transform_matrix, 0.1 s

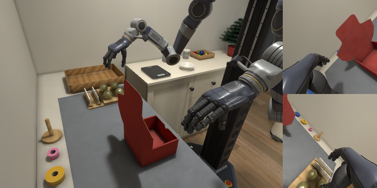R 518 -304 212, 19 -6 -98, 96 20 17, 77, tips 15 0 124, 24 90 125, 6 94 125, -10 40 66, -21 39 60. L 489 278 245, 26 0 -97, -93 26 -25, 96, tips 15 12 123, 21 -106 124, 4 -106 125, -13 -107 122, -28 -104 102. Base. Camera 812 503 545, -42 -75 -51, -88 48 3
right matrix: -0.188 0.964 0.186 0.518 0.978 0.201 -0.056 -0.304 -0.091 0.171 -0.981 0.212; gripper: 0.077; thumb: 0.015 0.000 0.124; index: 0.024 0.090 0.125; middle: 0.006 0.094 0.125; ring: -0.010 0.040 0.066; little: -0.021 0.039 0.060
left matrix: -0.249 -0.934 0.255 0.489 -0.966 0.257 -0.004 0.278 -0.062 -0.248 -0.967 0.245; gripper: 0.096; thumb: 0.015 0.012 0.123; index: 0.021 -0.106 0.124; middle: 0.004 -0.106 0.125; ring: -0.013 -0.107 0.122; little: -0.028 -0.104 0.102
base: 0.000 0.000 0.000

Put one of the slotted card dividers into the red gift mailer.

right matrix: -0.130 0.984 0.117 0.549 0.984 0.143 -0.106 -0.326 -0.121 0.102 -0.987 0.179; gripper: 0.054; thumb: 0.015 0.013 0.124; index: 0.024 0.077 0.125; middle: 0.006 0.082 0.125; ring: -0.010 0.040 0.067; little: -0.021 0.038 0.060
left matrix: -0.250 -0.934 0.255 0.489 -0.966 0.257 -0.004 0.278 -0.062 -0.247 -0.967 0.245
